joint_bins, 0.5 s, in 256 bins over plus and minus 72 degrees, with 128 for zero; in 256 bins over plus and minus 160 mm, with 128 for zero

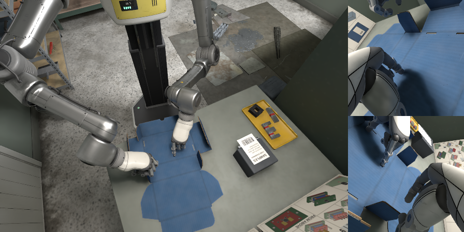R joints 65 44 -80 83 96 -33 -50, 714 -115 89, 26 0 -97, 4 100 1, 11, tips 16 31 122, 18 69 123, 6 47 80, -11 43 72. L joints 19 12 -37 97 12 -67 15, 597 42 14, 1 0 -100, -86 51 -1, 75, tips 9 12 132, 16 -110 135, 7 -47 80, -11 -44 71. Torso joints 877. Base. Camera 896 -21 766, -51 9 -86, 22 97 -3

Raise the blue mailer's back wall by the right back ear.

128 127 129 126 130 126 124 27 128 128 128 128 128 128 128 128 128 128 128 128 128 128 128 128 128 128 128 147 128 128 128 128 128 128 128 128 128 128 128 128 128 128 128 128
